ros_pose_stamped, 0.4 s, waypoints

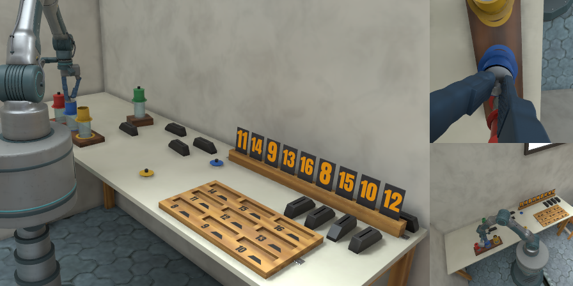R 320 454 174, 0 0 -100, -97 26 0, 11. Base. Camera -272 -1480 740, 55 75 -37, 81 -58 3
pose: {position: {x: 0.3200, y: 0.4535, z: 0.1740}, orientation: {x: -0.607, y: 0.794, z: 0.000, w: 0.000}}
gripper: {position: 0.0106}
base: {forward: 0.0000, left: 0.0000, turn_left: 0.000}

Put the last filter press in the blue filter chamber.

pose: {position: {x: 0.3205, y: 0.4538, z: 0.1665}, orientation: {x: -0.607, y: 0.794, z: 0.000, w: 0.001}}
gripper: {position: 0.0080}
base: {forward: -0.0001, left: 0.0000, turn_left: 0.000}
